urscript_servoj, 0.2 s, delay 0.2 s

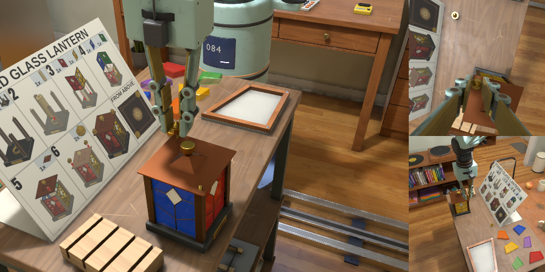R joints -15 40 91 0 49 -169, 838 209 1049, 0 0 -100, -6 100 0, 24. Torso joints 164. Camera 1380 516 1472, -73 -34 -60, -41 91 -1
servoj([-0.2548, 0.6963, 1.5917, -0.0043, 0.8541, -2.9468])
rq_move(221)
set_torso([0.164])

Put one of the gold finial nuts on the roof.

servoj([-0.2551, 0.6998, 1.5942, -0.0053, 0.8481, -2.9445])
rq_move(255)
